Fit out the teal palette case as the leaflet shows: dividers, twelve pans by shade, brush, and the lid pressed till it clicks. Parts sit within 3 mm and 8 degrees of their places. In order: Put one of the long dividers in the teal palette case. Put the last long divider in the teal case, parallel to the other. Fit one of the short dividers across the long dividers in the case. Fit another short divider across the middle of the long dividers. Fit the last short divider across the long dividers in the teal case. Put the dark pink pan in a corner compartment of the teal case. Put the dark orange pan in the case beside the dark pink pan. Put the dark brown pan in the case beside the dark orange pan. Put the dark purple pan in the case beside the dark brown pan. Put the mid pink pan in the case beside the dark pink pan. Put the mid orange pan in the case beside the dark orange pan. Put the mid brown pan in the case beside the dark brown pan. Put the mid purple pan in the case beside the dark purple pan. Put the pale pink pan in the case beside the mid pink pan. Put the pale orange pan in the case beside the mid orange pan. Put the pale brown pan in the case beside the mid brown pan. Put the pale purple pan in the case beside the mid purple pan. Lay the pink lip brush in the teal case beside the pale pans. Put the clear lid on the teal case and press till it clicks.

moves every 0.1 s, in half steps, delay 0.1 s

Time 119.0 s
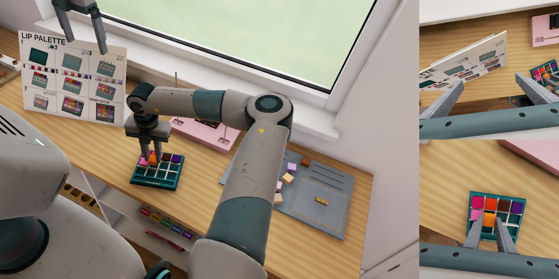C549 R465692387500600500599500485028e541608354 L409627451500600500589500455128e347584398

R501506499
R501514499
R501518499
R501518499
R501516499
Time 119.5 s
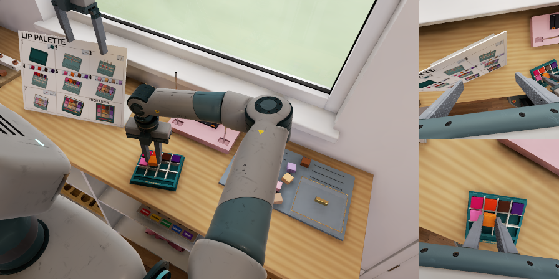C549 R465694388500600500599500485028e541609354 L409627451500600500589500455128e347584398

R500514497
hold
hold
hold
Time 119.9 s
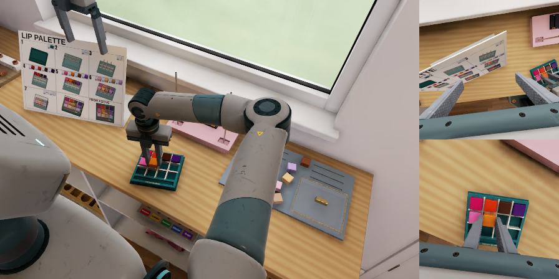C549 R465697388500600500599500485028e541611354 L409627451500600500589500455128e347584398

hold
R501498499500500500510
R501498499500500500507
hold
hold
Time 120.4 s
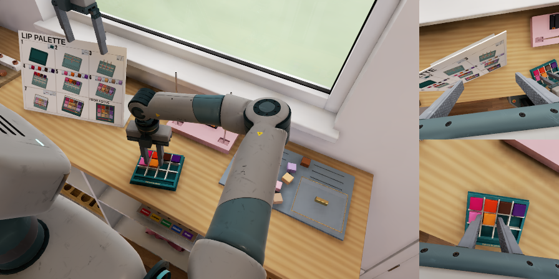C549 R465697388500600500599500485035e541611354 L409627451500600500589500455128e347584398

R500490497
R500476497
R513456495500498500500
R537436490500492500500
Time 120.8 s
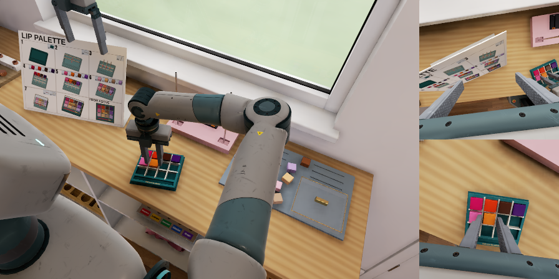C549 R465696388500600500599500485035e541610354 L409627451500600500589500455128e347584398

R570432484500482500500
R603444479500474500500
R625462475500468500500
R635478474500464500500
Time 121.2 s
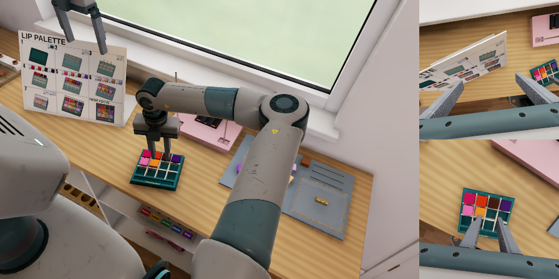C549 R474686386500600500600500493035e550604350 L409627451500600500589500455128e347584398

R639490472500464500500
R641496471500464500500
R641498471499464499500
R642498472499464499500e591498418
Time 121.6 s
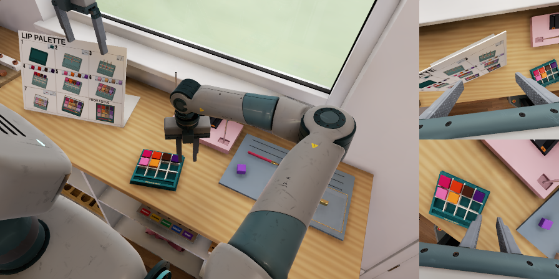C549 R500684382500600501599500516035e573603335 L409627451500600500589500455128e347584398

R641498473499464499500
R641496476500464500500
R641496476500464500500
R641498476500464500500
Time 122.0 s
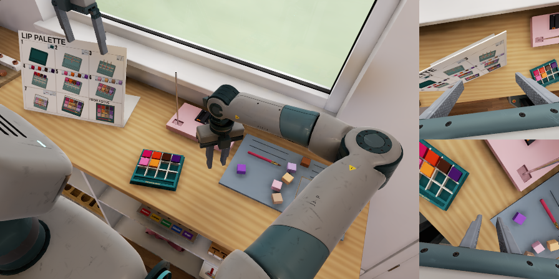C549 R520684378500600500594500534035e585602324 L409627451500600500589500455128e347584398

R642500478499462499500
R642500478499462499500e552506419
R642498480499462499500e547502418
R642498483501464499500e539500427
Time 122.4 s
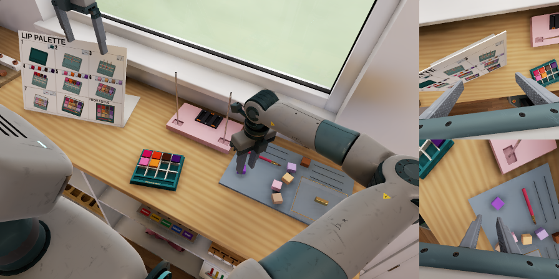C549 R544684375500600500585500553035e596604309 L409627451500600500589500455128e347584398

R641498490501464499500
R641498499501464499500
R640500512500462500500
R637500530500464500500
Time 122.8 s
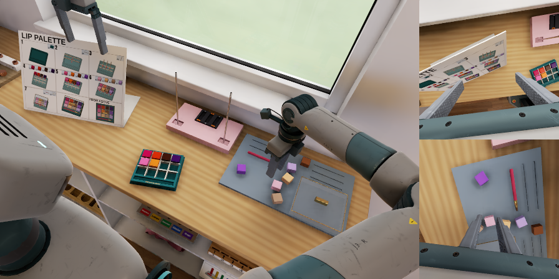C549 R570684374500600500570500572035e603605295 L409627451500600500589500455128e347584398

R626500553500466500500
R611502575500470497500
R593508588500474497500
R576520591501478496500
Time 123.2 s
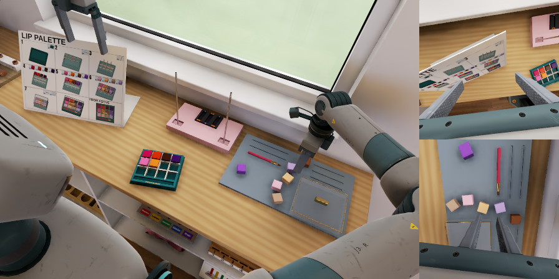C549 R591684383499600499555501584035e600607301 L409627451500600500589500455128e347584398

R556532575503482497500
R534540549
R516534524
hold
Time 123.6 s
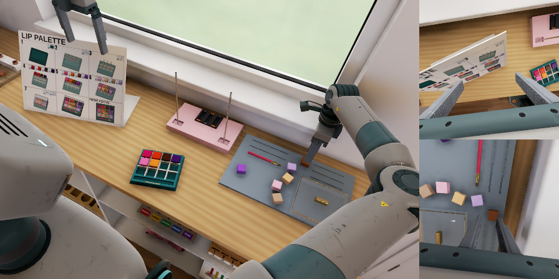C549 R600688394499600499547501588035e596611310 L409627451500600500589500455128e347584398

R500508503
hold
hold
R500498497500500500500
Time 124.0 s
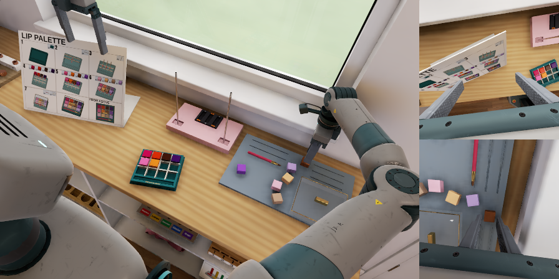C549 R601691396500600500546500589035e595612311 L409627451500600500589500455128e347584398

R500500497
R500506497500498500500
R500516500500496500500
R500526500
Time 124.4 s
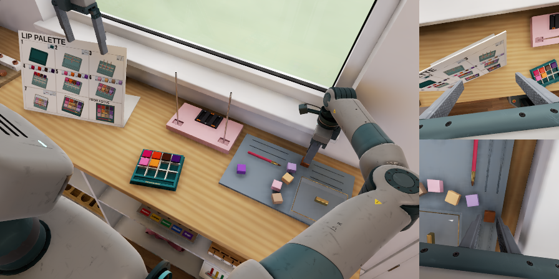C549 R601692396500600500546500589035e595613311 L409627451500600500589500455128e347584398

R500532500500496500500
R500530497
R500522497
hold
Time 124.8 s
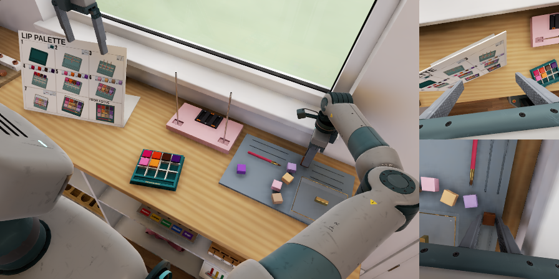C549 R601697396500600500544500590035e594615312 L409627451500600500589500455128e347584398

hold
hold
R499500499500500500465
hold
hold
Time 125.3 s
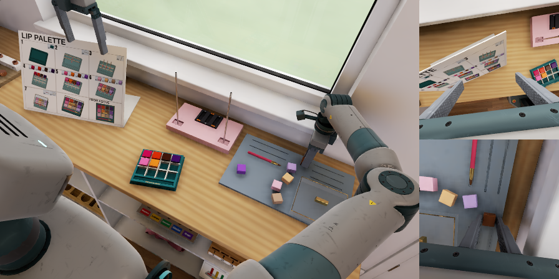C549 R601698396500600500544500590029e594616312 L409627451500600500589500455128e347584398

R500498497
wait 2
R500482497
R498464496
R488434486500498500500e508462488 Le506500503
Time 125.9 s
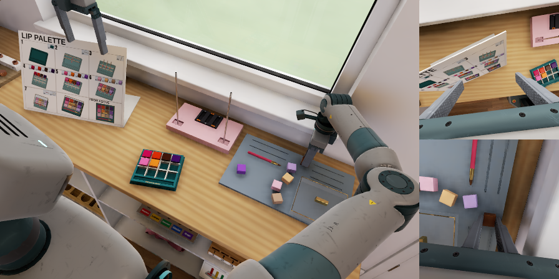C549 R601697396500600500544500590028e594616312 L409627451500600500589500455128e347584398

R474416470e515448476
R450416445500496500500
R428432421500494500500
R414456405499494501500
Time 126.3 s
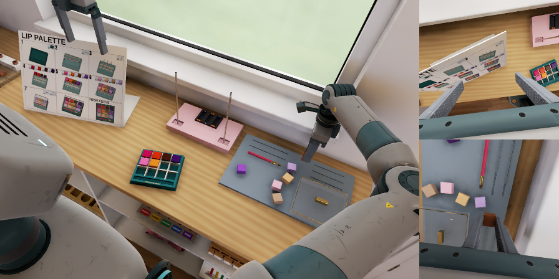C549 R596685391501600500543499590028e597608307 L409627451500600500589500455128e347584398

R404476398499494501500
R394488403497492503500
R384496413497492503500
R375498431497492503500
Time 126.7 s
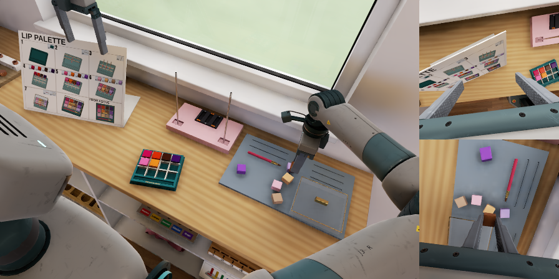C549 R580680375501600501539499592028e603604294 L409627451500600500589500455128e347584398

R366498450499492501500e492492517
R361498476499490501500e481488543
R357498497499490501500
R358498517499490501500
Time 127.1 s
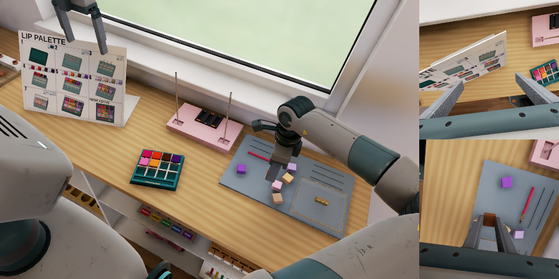C549 R555680368501600500534500594028e602602298 L409627451500600500589500455128e347584398

R359498532500490503500
R362498541500490503500
R364498545501492501500e427496610
R364498545501492501500
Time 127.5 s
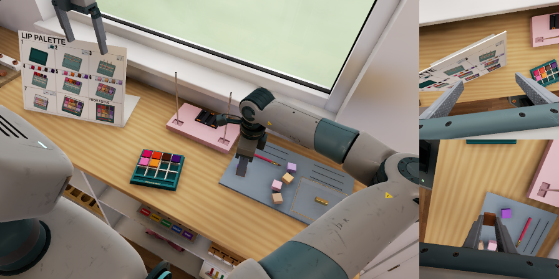C549 R535680373500600500529500596028e595602310 L409627451500600500589500455128e347584398

R363498543501492501500
R362500541501490501500
R362500535501490501500
R362500529501490501500
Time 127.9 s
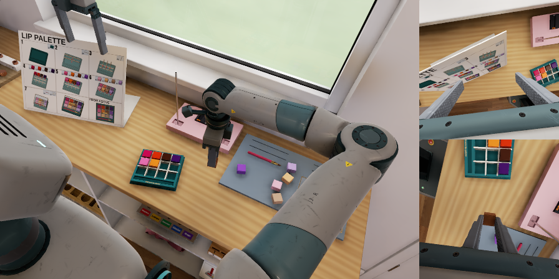C549 R512680381500600500524500597028e581601328 L409627451500600500589500455128e347584398

R359500524501492501500e398500582
R362504518501492501500
R369514514500492500500
R387532509501492501500
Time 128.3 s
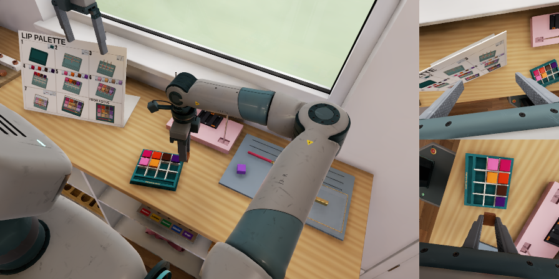C549 R486681385500600499519501598028e560602345 L409627451500600500589500455128e347584398

R410550505501494501500
R442556503501496501500
R469550501
R490532499
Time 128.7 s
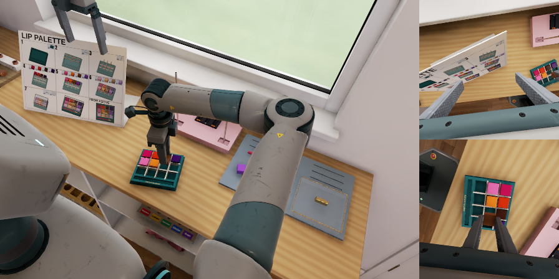C549 R474689386500600500516500599028e551606350 L409627451500600500589500455128e347584398

hold
hold
hold
R500498497
hold
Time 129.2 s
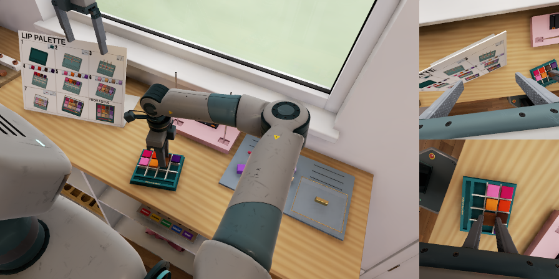C549 R474692386500600500516500599028e549609351 L409627451500600500589500455128e347584398

R500502497
R500510497
R499514499
R499516499
R500514497
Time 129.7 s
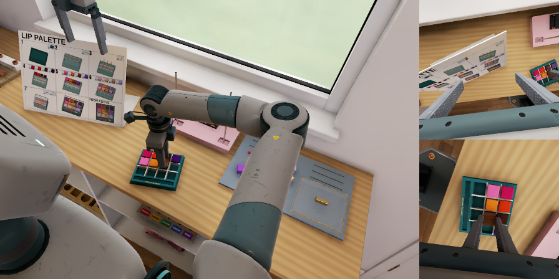C549 R473693386500600500516500599028e549610351 L409627451500600500589500455128e347584398

R500512497
R500508497
hold
hold
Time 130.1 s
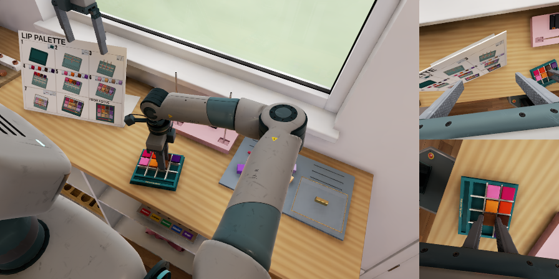C549 R473696386500600500516500599028e549612351 L409627451500600500589500455128e347584398

hold
R503502497
R503506497
hold
R500502497500500500510
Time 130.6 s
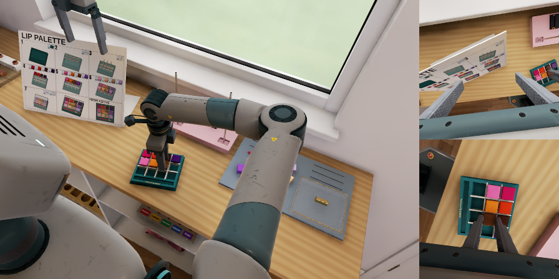C549 R473697386500600500516500599028e549612351 L409627451500600500589500455128e347584398

R500500497500500500507
hold
hold
R501496499
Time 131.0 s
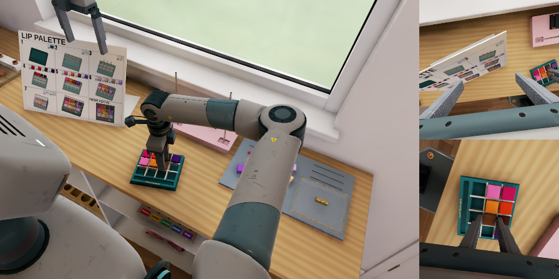C549 R473697386500600500516500599035e549612351 L409627451500600500589500455128e347584398

R501484499
R504468498
R517446497
R538430495500498500500
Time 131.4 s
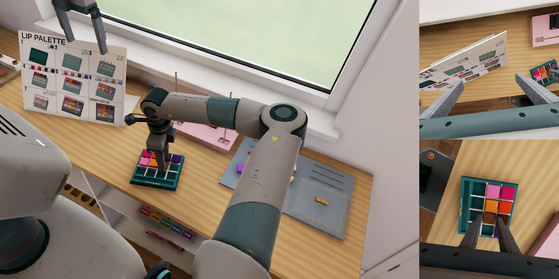C549 R474694386500600500516500599035e549611351 L409627451500600500589500455128e347584398

R572434491500496500500
R603450490
R623470487500496500500
R631484486500494500500e593488437
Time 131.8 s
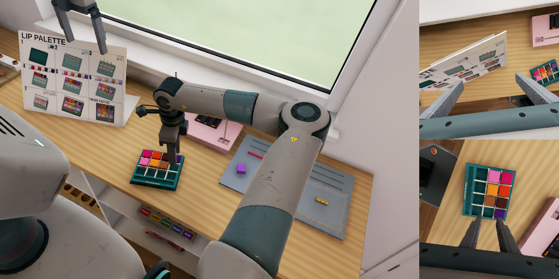C549 R488684385500600500514500599035e562604344 L409627451500600500589500455128e347584398

R634492486500494500500
R633496485500494500500
R634500486
R634502489500496500500
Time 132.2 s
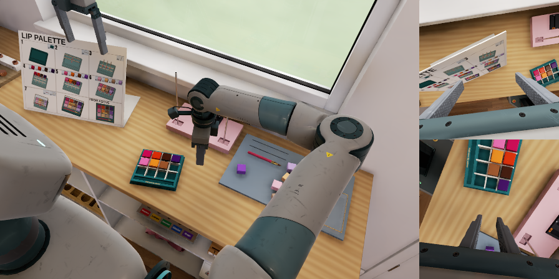C549 R510683384500600500510500599035e577603332 L409627451500600500589500455128e347584398

R634502495499494499500
R632504503
R618516509499496499500
R601530510501496499500e531514461
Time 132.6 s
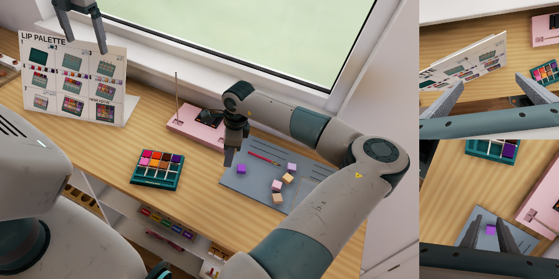C549 R532685384500600500508500600035e588605321 L409627451500600500589500455128e347584398

R568538507e519520477
R538536503501498499500
R516524501
hold
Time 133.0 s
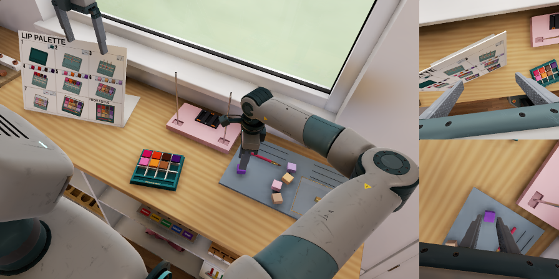C549 R541690386500600500506500600035e590607318 L409627451500600500589500455128e347584398

R501504499
hold
hold
R500506497
R501516499500502500500
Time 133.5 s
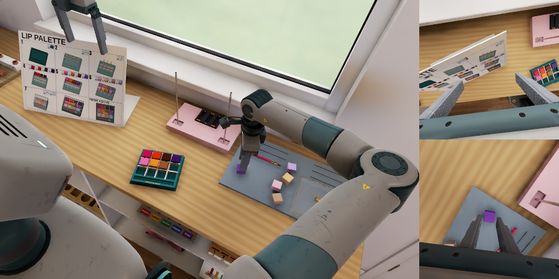C549 R541692386500600500506500600035e590609318 L409627451500600500589500455128e347584398

R501528499
R501532499
R500528497500502500500
R500522497
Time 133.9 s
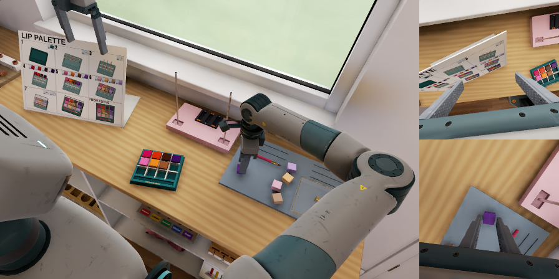C549 R541696386500600500507500600035e590611318 L409627451500600500589500455128e347584398

hold
hold
hold
R500498497501500501465
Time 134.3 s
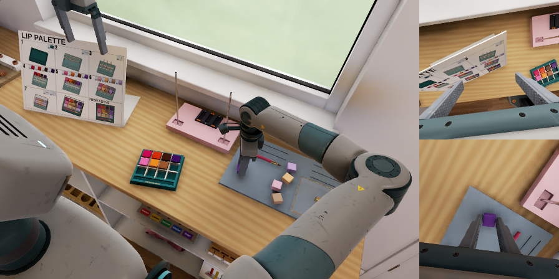C549 R541698386500600499508501600035e590612318 L409627451500600500589500455128e347584398

hold
hold
hold
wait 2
R501486499
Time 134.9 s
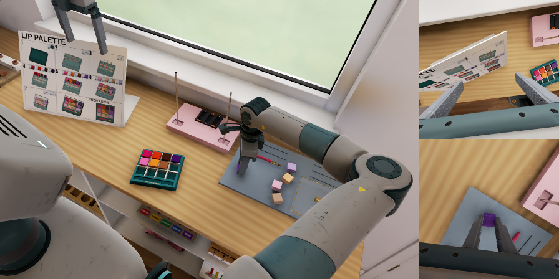C549 R541698386500600500508500600028e590613318 L409627451500600500589500455128e347584398

R500468497
R494440497
R480420495
R452416490499502499500
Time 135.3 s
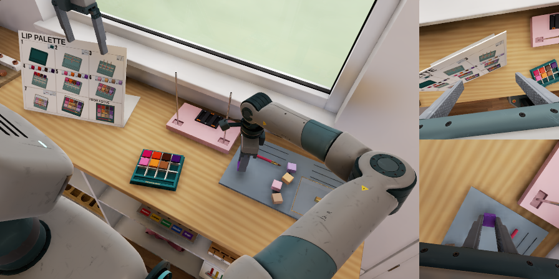C549 R540691386500600500508500600028e590609318 L409627451500600500589500455128e347584398

R420426488499504499500e468456536
R392450483e455462551
R379472485500504500500
R371490488500504500500
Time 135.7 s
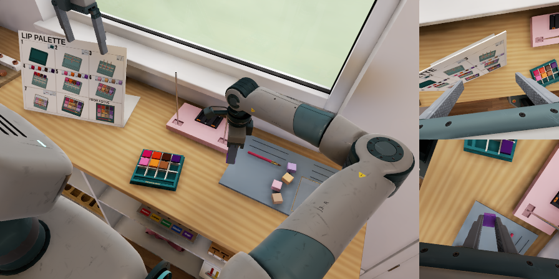C549 R527681384501600500509500600028e586603322 L409627451500600500589500455128e347584398

R368494494501506501500
R367496501
R369498505500506503500
R370504506
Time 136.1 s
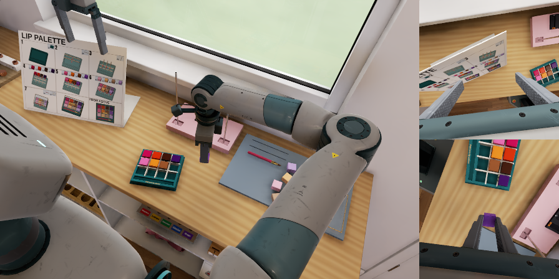C549 R502680384501600500513500599028e572601336 L409627451500600500589500455128e347584398

R379514506500504500500
R400536504500504500500
R426554502
R456558500
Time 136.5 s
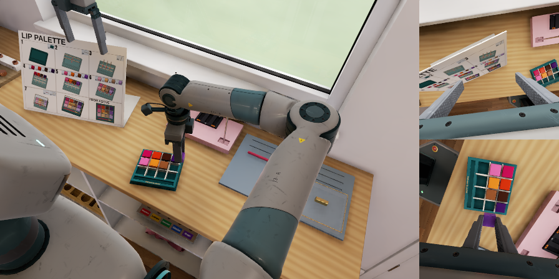C549 R484685385501600499515501599028e558605346 L409627451500600500589500455128e347584398

R480548498
R493530496
hold
hold
